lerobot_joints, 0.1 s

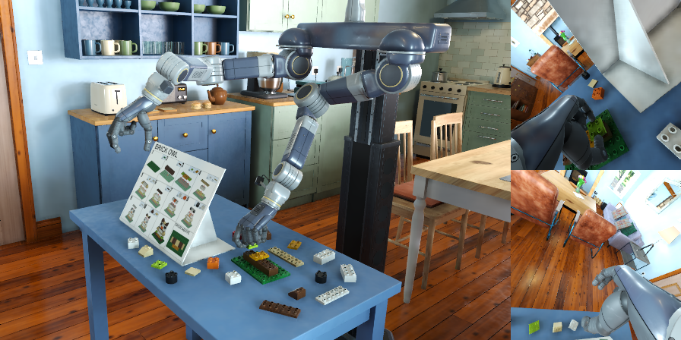R joints 17 86 -81 52 50 -74 59, 712 -167 340, 0 0 -100, 92 -38 0, 60, tips 15 10 124, 24 84 125, 6 84 125, -10 40 67, -21 39 60. L joints -77 67 132 83 -16 -23 -71, 446 21 42, 0 1 -100, -100 9 0, 16, tips 17 -25 107, 17 -67 108, 7 -45 63, -10 -43 56, -22 -42 51. Torso joints 666. Base. Camera 1239 975 641, -62 -73 -28, -77 64 3
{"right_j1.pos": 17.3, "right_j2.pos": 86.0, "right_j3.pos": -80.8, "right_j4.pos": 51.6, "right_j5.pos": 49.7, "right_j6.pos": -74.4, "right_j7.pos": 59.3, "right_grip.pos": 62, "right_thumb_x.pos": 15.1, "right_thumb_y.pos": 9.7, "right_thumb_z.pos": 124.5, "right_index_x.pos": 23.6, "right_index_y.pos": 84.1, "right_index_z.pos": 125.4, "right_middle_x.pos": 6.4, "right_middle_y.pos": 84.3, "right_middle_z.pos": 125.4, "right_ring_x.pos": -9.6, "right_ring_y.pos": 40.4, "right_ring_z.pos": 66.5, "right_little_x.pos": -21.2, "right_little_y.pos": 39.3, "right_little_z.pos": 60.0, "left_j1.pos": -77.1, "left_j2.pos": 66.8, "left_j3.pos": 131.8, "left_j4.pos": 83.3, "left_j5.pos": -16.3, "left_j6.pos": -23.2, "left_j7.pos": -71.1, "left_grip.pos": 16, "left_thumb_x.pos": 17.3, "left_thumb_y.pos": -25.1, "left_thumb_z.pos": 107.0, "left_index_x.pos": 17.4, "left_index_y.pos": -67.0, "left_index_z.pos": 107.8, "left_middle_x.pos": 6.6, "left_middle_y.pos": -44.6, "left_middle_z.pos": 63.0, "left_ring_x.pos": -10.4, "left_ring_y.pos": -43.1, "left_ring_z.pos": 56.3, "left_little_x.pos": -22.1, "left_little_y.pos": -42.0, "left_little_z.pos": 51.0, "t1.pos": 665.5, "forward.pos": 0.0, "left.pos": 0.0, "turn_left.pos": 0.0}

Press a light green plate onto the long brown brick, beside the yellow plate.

{"right_j1.pos": 17.3, "right_j2.pos": 86.0, "right_j3.pos": -80.8, "right_j4.pos": 51.6, "right_j5.pos": 49.7, "right_j6.pos": -74.4, "right_j7.pos": 59.3, "right_grip.pos": 62, "right_thumb_x.pos": 15.2, "right_thumb_y.pos": 9.7, "right_thumb_z.pos": 124.5, "right_index_x.pos": 23.8, "right_index_y.pos": 84.7, "right_index_z.pos": 125.4, "right_middle_x.pos": 6.4, "right_middle_y.pos": 84.5, "right_middle_z.pos": 125.4, "right_ring_x.pos": -9.7, "right_ring_y.pos": 40.4, "right_ring_z.pos": 66.6, "right_little_x.pos": -21.0, "right_little_y.pos": 39.3, "right_little_z.pos": 60.1, "left_j1.pos": -77.2, "left_j2.pos": 66.7, "left_j3.pos": 131.8, "left_j4.pos": 83.4, "left_j5.pos": -16.2, "left_j6.pos": -23.2, "left_j7.pos": -71.1, "left_grip.pos": 0, "left_thumb_x.pos": 17.9, "left_thumb_y.pos": -36.2, "left_thumb_z.pos": 102.4, "left_index_x.pos": 19.3, "left_index_y.pos": -55.6, "left_index_z.pos": 102.9, "left_middle_x.pos": 6.6, "left_middle_y.pos": -44.6, "left_middle_z.pos": 62.9, "left_ring_x.pos": -10.6, "left_ring_y.pos": -43.3, "left_ring_z.pos": 56.3, "left_little_x.pos": -21.6, "left_little_y.pos": -41.6, "left_little_z.pos": 50.9, "t1.pos": 665.5, "forward.pos": 0.0, "left.pos": 0.0, "turn_left.pos": 0.0}
